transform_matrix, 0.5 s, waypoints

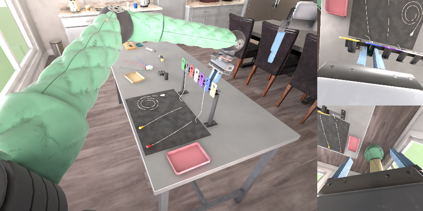R 640 -35 488, 0 0 -100, 0 -100 0, 110. L 878 216 229, -27 21 -94, 60 80 1, 19. Camera 139 47 657, 66 43 -62, 54 -84 -1
right matrix: 1.000 0.000 -0.002 0.640 0.000 -1.000 -0.002 -0.035 -0.002 0.002 -1.000 0.488; gripper: 0.110
left matrix: -0.755 0.597 -0.274 0.878 0.558 0.803 0.210 0.216 0.345 0.006 -0.939 0.229; gripper: 0.019

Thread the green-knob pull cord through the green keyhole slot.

right matrix: 1.000 0.001 -0.003 0.640 0.001 -1.000 -0.002 -0.035 -0.003 0.002 -1.000 0.488
left matrix: -0.749 0.604 -0.274 0.878 0.565 0.797 0.212 0.216 0.347 0.003 -0.938 0.229; gripper: 0.010
